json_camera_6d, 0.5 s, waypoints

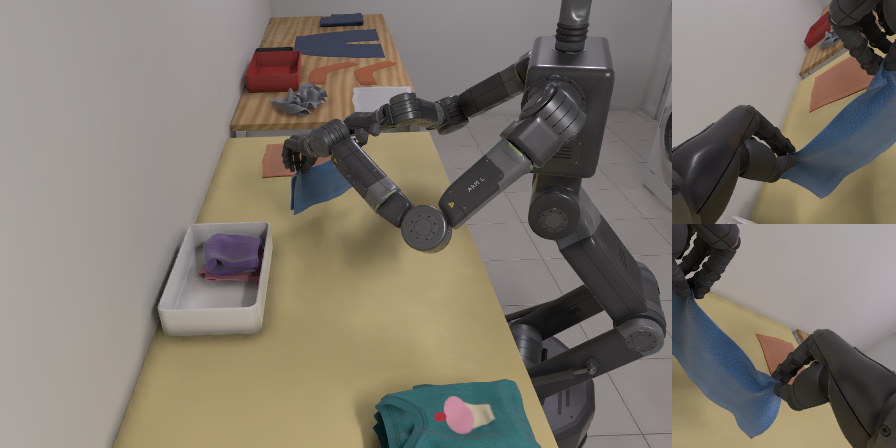R 38 -212 1546, -23 64 73, -79 -56 25, 1, tips 11 33 124, 22 48 125, 6 51 127, -13 47 122, -28 49 109. L -88 -149 1452, -22 64 74, 43 74 -51, 0, tips 17 -38 125, 21 -52 126, 6 -49 125, -12 -47 121, -28 -49 109. Base. Camera 823, -3 -85 -53
{"right": {"position": [0.038, -0.212, 1.546], "rotation": [-0.573, 0.520, -0.633, -0.788, -0.562, 0.251], "gripper": 0.001, "thumb": [0.011, 0.033, 0.124], "index": [0.022, 0.048, 0.125], "middle": [0.006, 0.051, 0.127], "ring": [-0.013, 0.047, 0.122], "little": [-0.028, 0.049, 0.109]}, "left": {"position": [-0.088, -0.149, 1.452], "rotation": [0.873, -0.206, 0.442, 0.435, 0.740, -0.514], "gripper": 0.000, "thumb": [0.017, -0.038, 0.125], "index": [0.021, -0.052, 0.126], "middle": [0.006, -0.049, 0.125], "ring": [-0.012, -0.047, 0.121], "little": [-0.028, -0.049, 0.109]}, "base": [0.000, 0.000, 0.000]}

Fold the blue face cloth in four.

{"right": {"position": [0.038, -0.212, 1.546], "rotation": [-0.573, 0.520, -0.633, -0.788, -0.563, 0.251], "gripper": 0.000, "thumb": [0.020, 0.073, 0.105], "index": [0.018, 0.027, 0.115], "middle": [0.005, 0.037, 0.120], "ring": [-0.012, 0.046, 0.122], "little": [-0.028, 0.049, 0.109]}, "left": {"position": [-0.088, -0.149, 1.452], "rotation": [0.873, -0.205, 0.442, 0.434, 0.740, -0.514], "gripper": 0.000, "thumb": [0.020, -0.076, 0.105], "index": [0.019, -0.028, 0.114], "middle": [0.005, -0.038, 0.120], "ring": [-0.012, -0.047, 0.121], "little": [-0.028, -0.049, 0.109]}, "base": [0.000, 0.000, 0.000]}
